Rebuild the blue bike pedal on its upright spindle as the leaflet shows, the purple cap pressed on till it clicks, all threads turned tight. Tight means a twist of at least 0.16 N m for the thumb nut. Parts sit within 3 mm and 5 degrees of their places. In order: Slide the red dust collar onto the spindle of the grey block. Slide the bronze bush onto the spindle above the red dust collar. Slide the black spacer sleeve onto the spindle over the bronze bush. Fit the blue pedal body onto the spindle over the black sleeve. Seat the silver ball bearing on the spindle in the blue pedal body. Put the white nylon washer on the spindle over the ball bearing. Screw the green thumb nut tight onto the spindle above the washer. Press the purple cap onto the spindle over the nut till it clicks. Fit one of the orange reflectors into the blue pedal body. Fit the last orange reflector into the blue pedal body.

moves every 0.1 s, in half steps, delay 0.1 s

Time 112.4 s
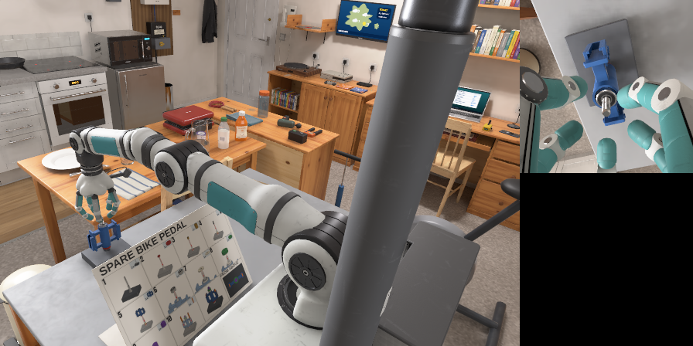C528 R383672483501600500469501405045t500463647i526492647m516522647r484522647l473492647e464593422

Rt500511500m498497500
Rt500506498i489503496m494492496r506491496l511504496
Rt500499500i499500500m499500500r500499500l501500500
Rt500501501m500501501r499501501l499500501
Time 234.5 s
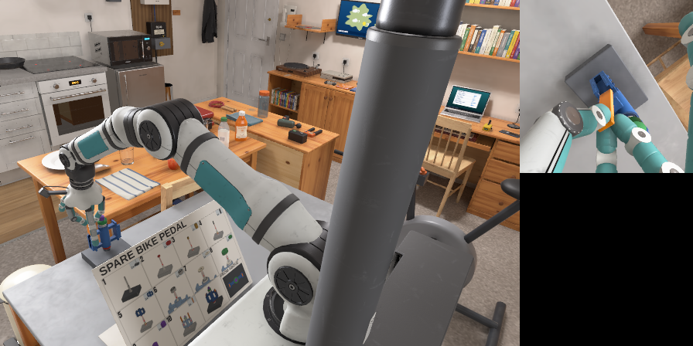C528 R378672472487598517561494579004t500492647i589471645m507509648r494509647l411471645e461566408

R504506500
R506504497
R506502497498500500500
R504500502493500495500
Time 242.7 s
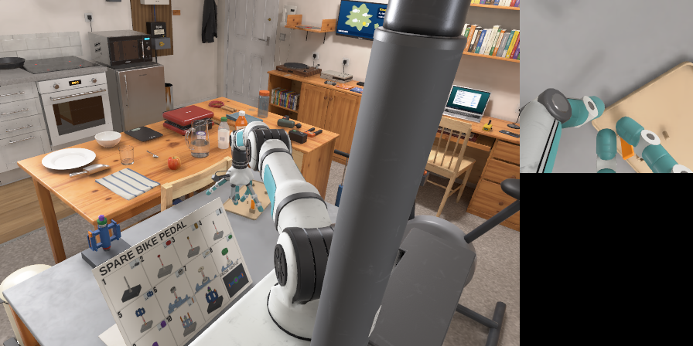C528 R490690543500600501542499591018t500483647i612463629m510513646r490513646l387464630e512592452

B500457500
B500468500
B500484500
hold
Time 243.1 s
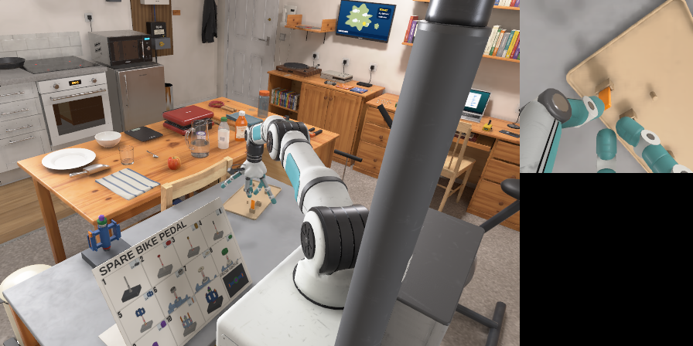C528 R503691559500600500542500591018t500483647i612463629m510513646r490513646l387464630e523592466

hold
hold
hold
hold
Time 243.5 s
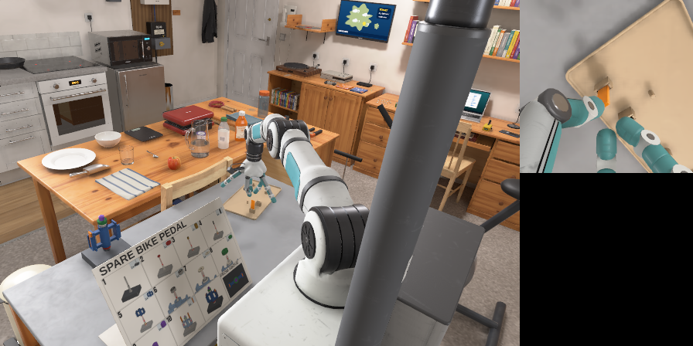C528 R503690559500600500542500591018t500483647i612463629m510513646r490513646l387464630e523592466

hold
hold
hold
R502510496
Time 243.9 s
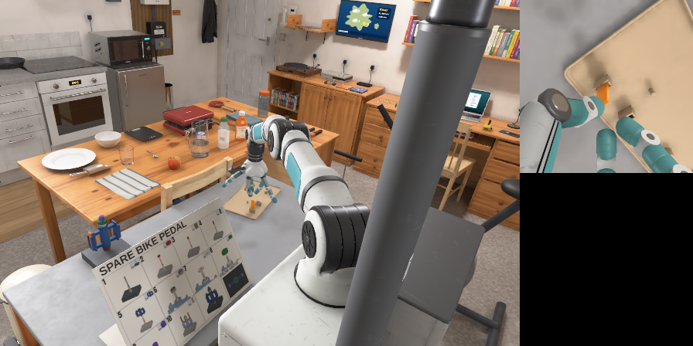C528 R504691560500600500542500591018t500483647i612463629m510513646r490513646l387464630e524593466

R506522497500502500500
R509532495
R505532494500502500500
R502528496
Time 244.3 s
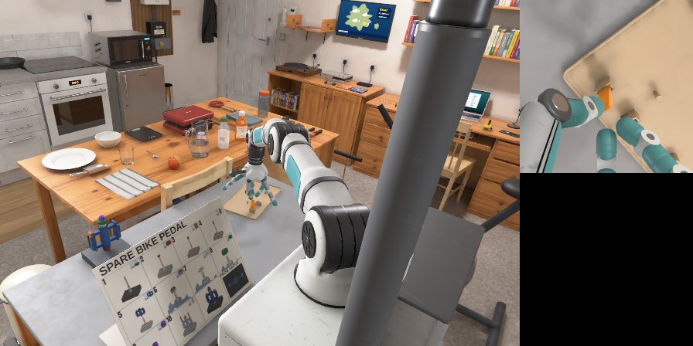C528 R505695560500600500542500591018t500483647i612463629m510513646r490513646l387464630e524596467

R500524496
R500512498
hold
hold
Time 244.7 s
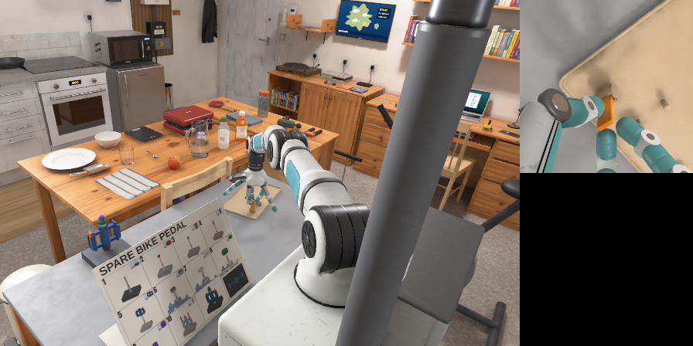C528 R505701560500600500543500590018t500483647i612463629m510513646r490513646l387464630e524601467

hold
R500498496t500504500m498498500r502497500
Rt500505500m497496500r503496500
Rt500505500
Rt500505500m497496500r503496500
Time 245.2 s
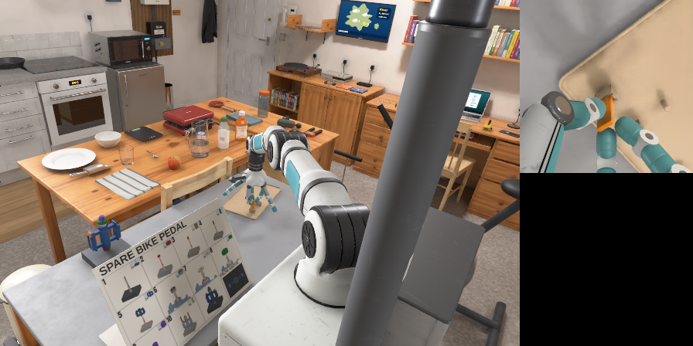C528 R505701560500600500543500590013t500486647i612463629m509512647r492512647l387464630e524601467

Rt500505500m497496500r503496500
Rt500505500m497496500r503496500
Rt500502499m498498499r501498499
Rt500505497i499501502m497496497r503496497l501500501
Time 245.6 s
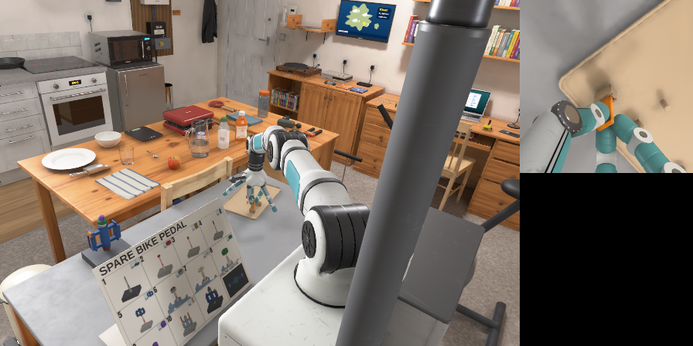C528 R505701560500600500543500590005t500491648i612463629m507509648r493509648l387464630e524600467

Rt500508495i495502505m495494495r505494495l504501504
Ri494502505m496495496r505495496l506502505
R500490496i494502505m495495496r505495496l507502506
R500480496i494502505l506502505
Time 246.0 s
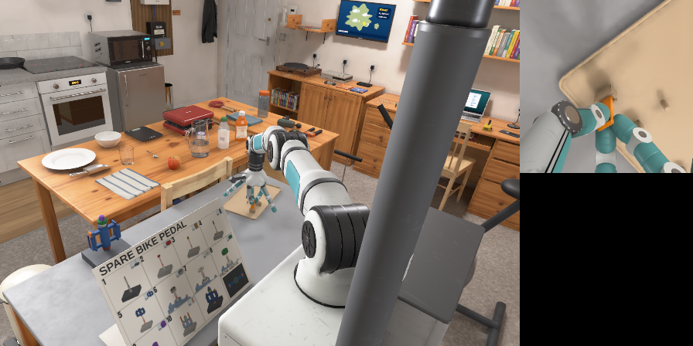C528 R505701560500600500543500590004t500491647i609465633m507508647r494508647l391465633e524601467

R500472498i494502505l506502505
R500468498i494502504l506502505
R491464491500494500500i494502504
R474466479500482500500i495501503
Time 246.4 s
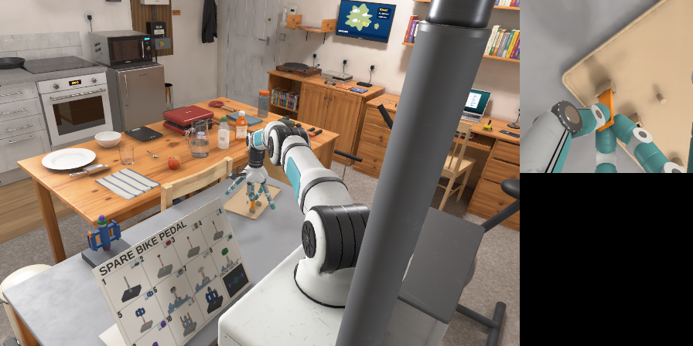C528 R505696560500600500543500590004t500491647i602467639m507508647r494508647l398467638e524596467

R451466466502468502500i494502504
R431466454502454504500
R418466446504444504500
R414468444504440502500
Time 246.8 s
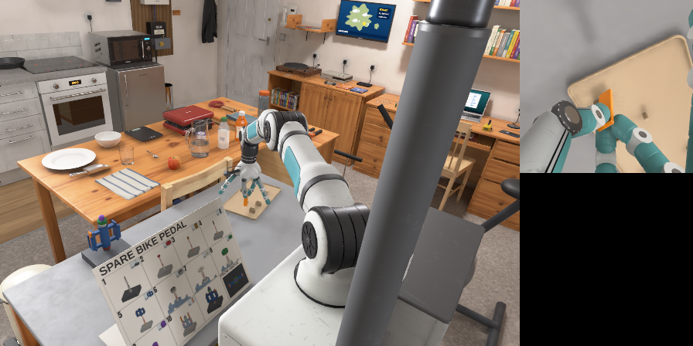C528 R495690554498600501522500598004t500491647i595469643m507508647r494508647l400468640e520583464

R414470442504436502500
R414472442504434502500
R414472444504432504500
R414472444506430505500
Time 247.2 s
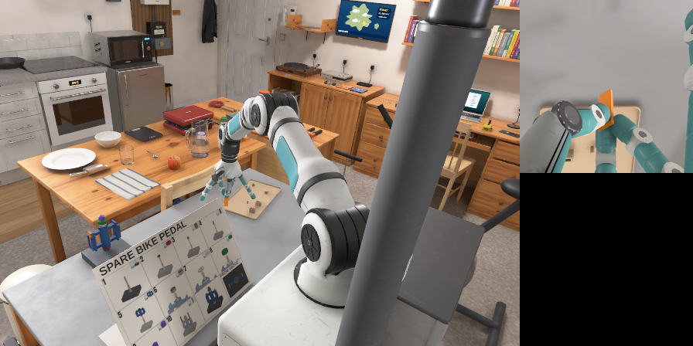C528 R476684542496600503475497597004t500491647i594470644m507508647r494508647l400468640e512571457

R416474444508430503500
R414474444508428503500
R414476444508428503500t500508495m496495497
R414476444508428501500
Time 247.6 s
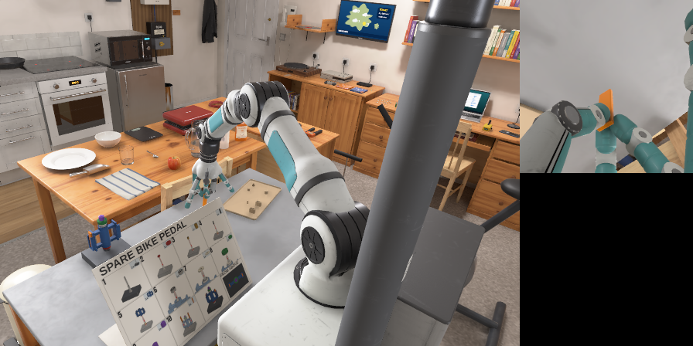C528 R457678530492600504429491570004t500491647i594470644m507508647r494508647l400468640e504564450

R414476444510426501500
R414476444510426501500
R416476444510428501500
R414478444510430501500
